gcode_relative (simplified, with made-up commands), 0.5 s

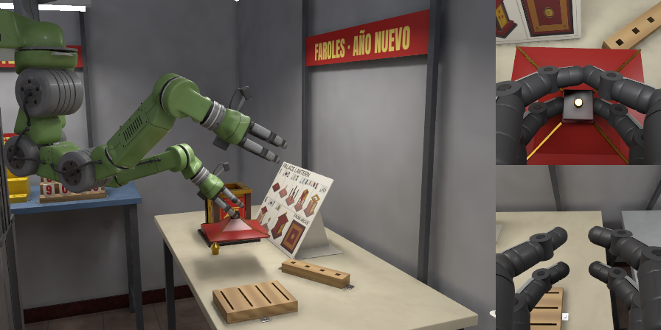R 547 -448 435, 87 0 -50, 0 -100 0, 18, tips 18 -17 147, 18 17 146, -18 17 146, -18 -17 147. L 600 -22 188, 70 -10 -70, -14 -99 0, 0, tips 18 8 139, 18 -2 136, -18 -18 146, -18 19 145. Base. Camera 136 -1402 576, 34 93 -17, 94 -34 -2

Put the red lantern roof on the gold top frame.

T1 G91 G1 X0.0 Y0.0 Z0.0 A0.0 B0.0 C0.0 S17.6
T2 G91 G1 X18.2 Y80.3 Z74.3 A0.0 B0.3 C2.0 S0.0
T2 M100 (thumb) 0.0 -2.7 -2.4
T2 M100 (index) 0.0 3.8 -5.1
T2 M100 (middle) 0.0 0.0 -2.5
T2 M100 (ring) 0.0 -0.4 -2.6
